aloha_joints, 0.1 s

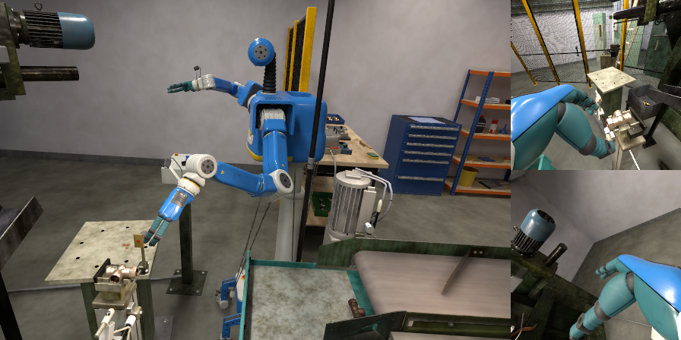R joints 27 90 -6 139 -145 82 -6, 554 -328 519, 94 29 -15, 25 -93 -28, 96, tips 15 -12 123, 21 106 124, 4 106 125. L joints -1 54 37 89 30 -74 70, 478 727 269, 55 -8 -83, -9 -100 3, 66, tips 15 -6 124, 21 -88 125, 4 -88 125. Torso joints 840. Base. Camera 313 1461 745, -14 -92 -37, -99 13 5
[-0.011, 0.941, 0.647, 1.551, 0.531, -1.289, 1.222, 0.69, 0.015, -0.006, 0.124, 0.021, -0.088, 0.125, 0.004, -0.088, 0.125, 0.479, 1.572, -0.113, 2.420, -2.531, 1.433, -0.106, 1.00, 0.015, -0.012, 0.123, 0.021, 0.106, 0.124, 0.004, 0.106, 0.125, 0.840, 0.000, 0.000, 0.000]

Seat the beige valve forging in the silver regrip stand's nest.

done
